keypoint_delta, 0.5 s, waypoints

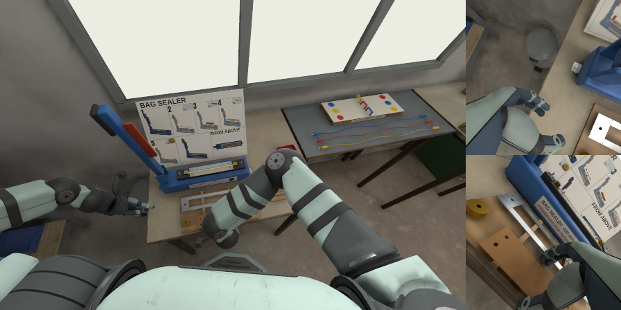R -49 736 191, -1 100 1, -19 -1 98, 64, tips 12 1 104, 20 78 105, 5 78 105, -8 34 56. L -299 666 209, 77 64 5, 64 -75 -15, 40, tips 13 -13 104, 20 -65 105, 5 -66 105, -8 -34 56. Base. Head 4 57. Camera 758, 0 84 54, 100 0 0

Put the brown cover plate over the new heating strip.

R500500500497499517503499484t500509500i500493500m500491500r500500499 L500500500503496499497503501t500500500i501499500m500500500r500500500 B500500500
